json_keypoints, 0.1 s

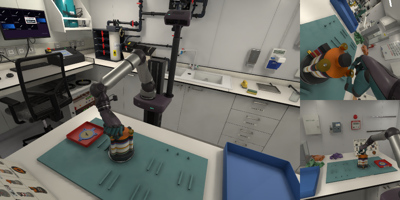R 683 109 162, 34 -3 -94, 6 100 -1, 10, tips 16 30 107, 18 64 108, 6 45 63, -10 43 56, -22 42 51. Base. Camera 1087 473 661, -81 -35 -47, -43 90 6
{"arm": {"points": [642.5, 112.2, 275.5, 681.8, 94.2, 162.5, 683.7, 123.9, 162.4], "thumb": [16.4, 29.8, 106.5], "index": [17.7, 63.9, 108.1], "middle": [6.2, 45.2, 63.0], "ring": [-9.9, 43.0, 55.7], "little": [-21.9, 42.1, 50.5]}, "base": [0.0, 0.0, 0.000]}

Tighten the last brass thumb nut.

{"arm": {"points": [642.0, 119.7, 275.4, 679.1, 98.8, 162.8, 684.3, 118.1, 162.7], "thumb": [20.5, 55.1, 91.8], "index": [23.7, 38.0, 90.5], "middle": [6.2, 45.3, 63.0], "ring": [-10.0, 43.3, 55.6], "little": [-21.6, 42.1, 50.4]}}
